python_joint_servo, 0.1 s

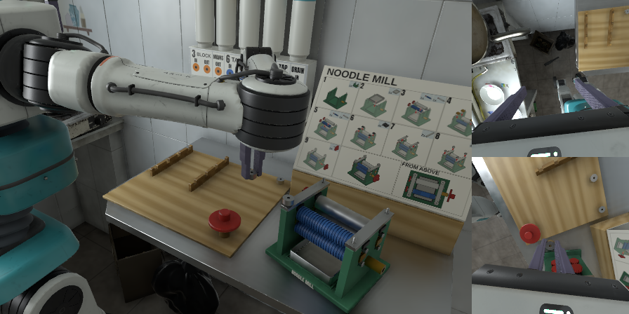R joints 73 81 -76 114 -93 89 -25, 378 -398 166, 0 0 -100, 85 -53 0, 22. L joints 132 55 -95 116 -54 105 -115, 331 230 406, 0 0 -100, 0 -100 0, 128. Torso joints 401. Base. Camera -250 -695 578, 77 42 -47, 49 -87 2
right.servo_j([1.278, 1.413, -1.322, 1.992, -1.626, 1.555, -0.438])
right.gripper.move(0.022)
left.servo_j([2.311, 0.959, -1.663, 2.029, -0.951, 1.833, -2.005])
left.gripper.move(0.128)
torso.move(0.401)
base.move(0.000, 0.000, 0.000)

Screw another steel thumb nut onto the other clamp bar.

right.servo_j([1.290, 1.488, -1.283, 1.857, -1.592, 1.585, -0.881])
right.gripper.move(0.001)
